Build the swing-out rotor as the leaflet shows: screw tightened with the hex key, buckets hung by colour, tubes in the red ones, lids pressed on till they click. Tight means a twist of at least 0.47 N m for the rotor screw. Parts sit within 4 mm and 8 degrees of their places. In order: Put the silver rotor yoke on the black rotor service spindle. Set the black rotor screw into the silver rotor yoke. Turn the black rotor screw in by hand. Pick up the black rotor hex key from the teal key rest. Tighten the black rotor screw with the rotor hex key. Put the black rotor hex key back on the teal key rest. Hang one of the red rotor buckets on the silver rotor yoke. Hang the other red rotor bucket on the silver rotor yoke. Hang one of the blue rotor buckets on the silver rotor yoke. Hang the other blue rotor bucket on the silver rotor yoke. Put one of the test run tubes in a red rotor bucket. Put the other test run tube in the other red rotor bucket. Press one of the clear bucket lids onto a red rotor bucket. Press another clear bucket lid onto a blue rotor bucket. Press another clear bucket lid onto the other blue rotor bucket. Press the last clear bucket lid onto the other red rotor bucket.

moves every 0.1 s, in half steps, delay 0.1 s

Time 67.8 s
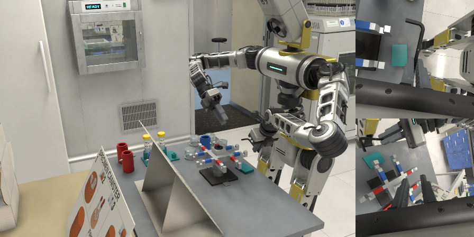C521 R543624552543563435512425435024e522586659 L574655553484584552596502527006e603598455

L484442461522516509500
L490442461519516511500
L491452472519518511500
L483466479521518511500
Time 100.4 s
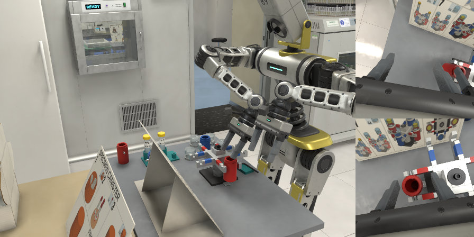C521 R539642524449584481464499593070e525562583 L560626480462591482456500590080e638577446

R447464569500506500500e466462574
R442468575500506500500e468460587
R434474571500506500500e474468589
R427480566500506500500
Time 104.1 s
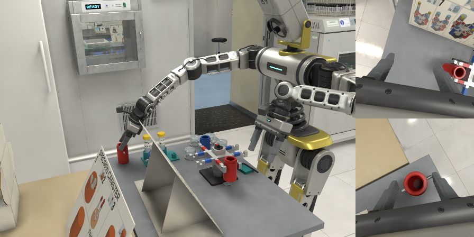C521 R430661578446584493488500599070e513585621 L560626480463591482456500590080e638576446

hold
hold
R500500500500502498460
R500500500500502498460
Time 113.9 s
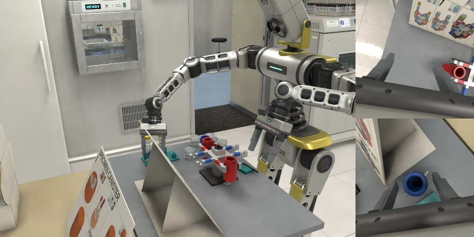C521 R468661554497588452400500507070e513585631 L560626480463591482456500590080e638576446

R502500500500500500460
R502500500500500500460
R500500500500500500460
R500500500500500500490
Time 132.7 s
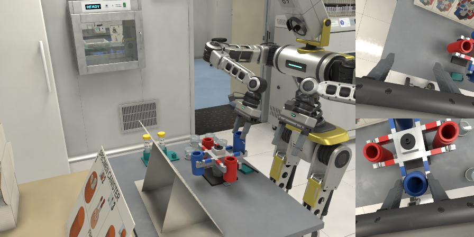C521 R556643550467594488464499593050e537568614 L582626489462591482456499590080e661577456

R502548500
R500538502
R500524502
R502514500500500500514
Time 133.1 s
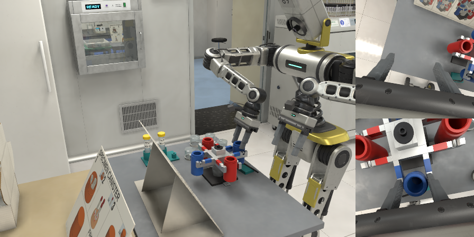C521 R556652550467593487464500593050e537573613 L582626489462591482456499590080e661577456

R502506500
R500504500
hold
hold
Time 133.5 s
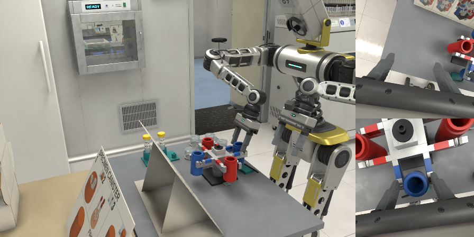C521 R556653550467593488464499593064e537574612 L582626489462591482456499590080e661577456

hold
hold
hold
hold
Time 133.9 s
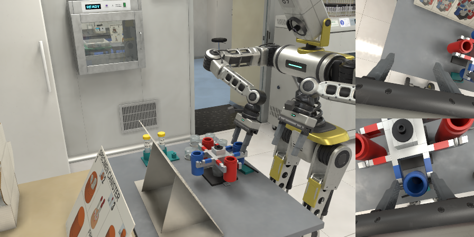C521 R556653550467594488464499593064e537574612 L582626489462591482456499590080e661577456

hold
R500492500e500488500
R498480500
R488468503
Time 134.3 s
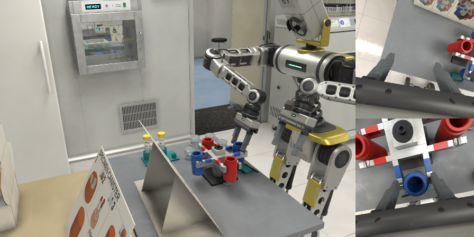C521 R556651550467594487464500593064e537572613 L582626489462591482456499590080e661577456

R472464509
R447468515498500502500
R427476522
R411482528500500504500
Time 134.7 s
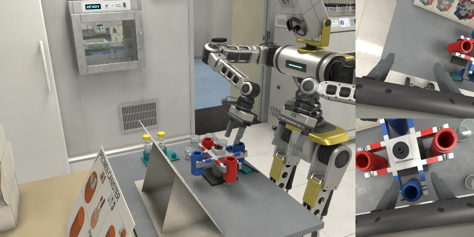C521 R545644554466593487464500593064e535567622 L582626489462591482456499590080e661577456

R402486529498500504490e497484560
R400490529498500504500
R400490529498500504500
R400492531498500504500
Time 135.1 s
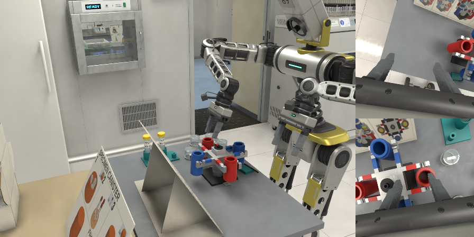C521 R523641560464592486463500593054e535565635 L582626489462591482456499590080e661577456

R400494531498500506500
R400496529
R400498529500500504500e503500524
R400498531498500506500e501504516
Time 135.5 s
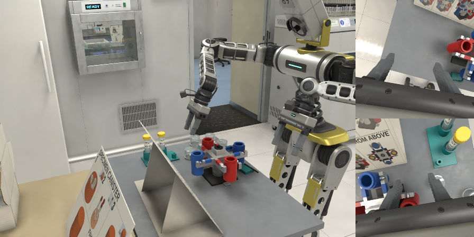C521 R501640568461591485463500593054e535566643 L582625489462591482456499590080e661577456

R400498529498500506500e501508514
R400500529498500504500e500516506
R400500529498500504500e498514496
R400500531498500504500
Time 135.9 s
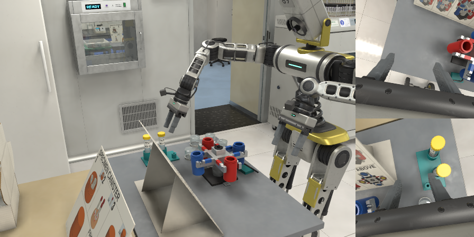C521 R479640575458589483463500593054e535569644 L582626489462591482456499590080e661577456

R402500529500500506500
R417504524
R435508517498500504500
R459510512
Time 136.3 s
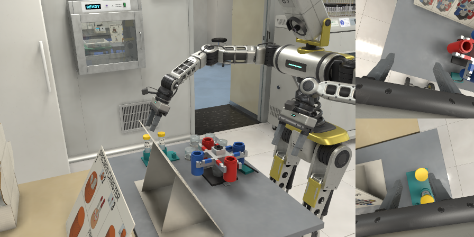C521 R460641580456588482463500593054e534574639 L582626489462591482456499590080e661576456

R482510505
hold
R500502498
hold
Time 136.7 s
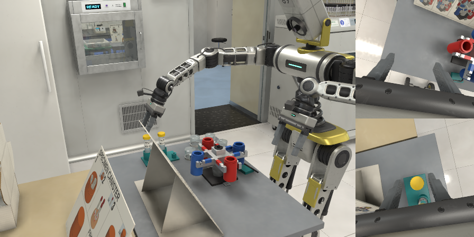C521 R458643581455587482463500593054e534576638 L582626489462591482456499590080e661576456

hold
R500500500
hold
hold
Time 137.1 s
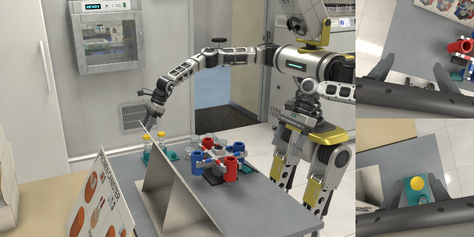C521 R458643581455587482463500593054e534576638 L582626489462591482456499590080e661576456

hold
hold
hold
hold
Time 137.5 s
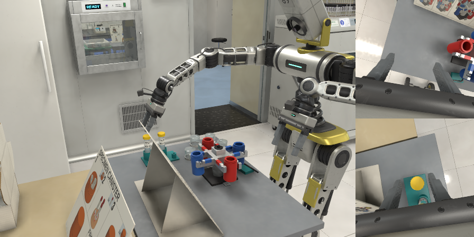C521 R458643581455587482463500593054e534576638 L582626489462591482456499590080e661576456

hold
hold
hold
hold
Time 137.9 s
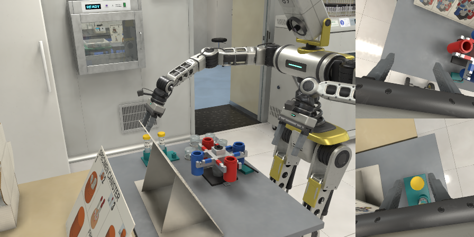C521 R458643581455587482463500593054e534576638 L582626489462591482456499590080e661576456

hold
hold
hold
hold
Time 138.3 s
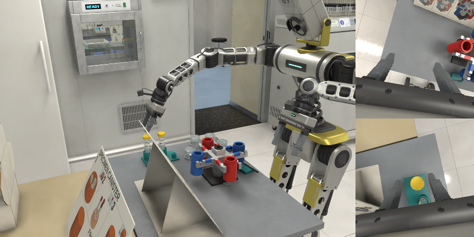C521 R458643581455587482463500593054e534576638 L582626489462591482456499590080e661576456

hold
hold
hold
hold
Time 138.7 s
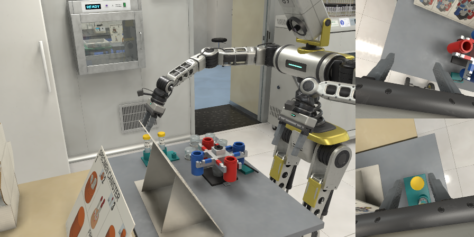C521 R458643581455587482463500593054e534576638 L582626489462591482456499590080e661576456

hold
hold
hold
hold
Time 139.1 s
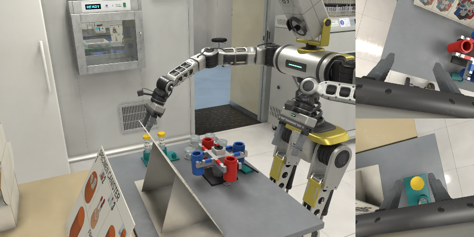C521 R458643581455587482463500593054e534576638 L582626489462591482456499590080e661576456

hold
hold
hold
hold
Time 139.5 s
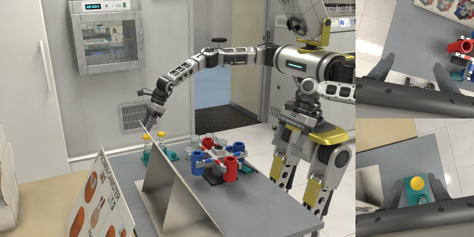C521 R458643581455587482463500593054e534576638 L582626489462591482456499590080e661576456

hold
hold
hold
R500502500
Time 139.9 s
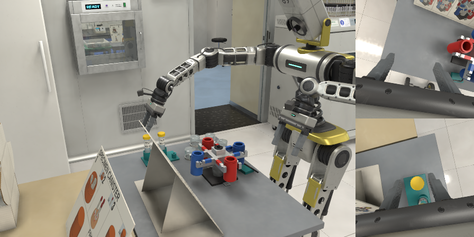C521 R458643581455587482463500593054e534576638 L582626489462591482456499590080e661576456

R500508500
R500516502500498500500
R500530502
R500540502
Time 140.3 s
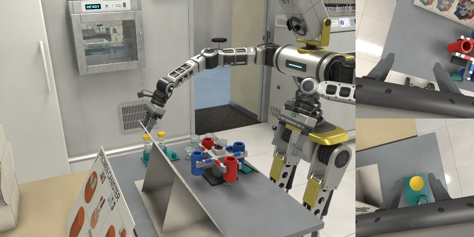C521 R458646582455588482463500593054e534578637 L582625489462591482456499590080e661576456

R502540500
R500534500
R500522500
R500512500
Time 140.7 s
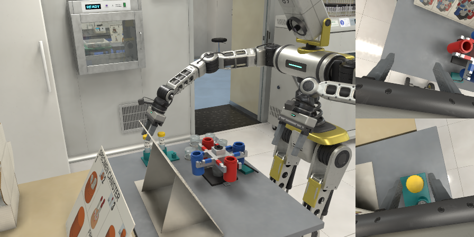C521 R458654581455588482463500593054e534582636 L582626489462591482456499590080e661576456

R500506500
R500502500
hold
R500500500500500500460
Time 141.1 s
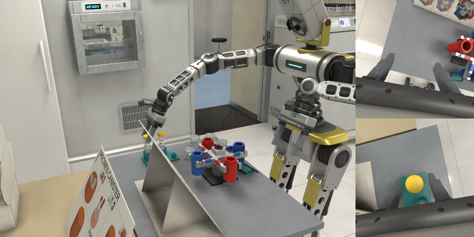C521 R458654581455587482463500593054e534582635 L582626489462591482456499590080e661576456

R500500500500500500460
R500500500500500500460
R500500500500500500490
R500500500500500500490
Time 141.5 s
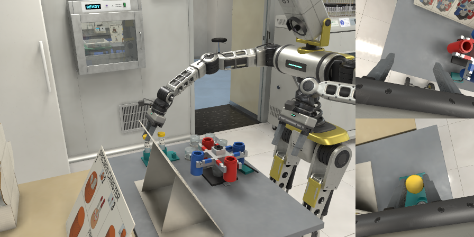C521 R458654582455587482463500593033e534582635 L582626489462591482456499590080e661576456

R500500500500500500490
hold
hold
hold
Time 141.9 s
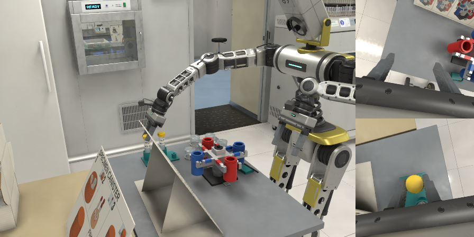C521 R458654582455587482463500593033e534582635 L582626489462591482456499590080e661576456

hold
hold
hold
hold
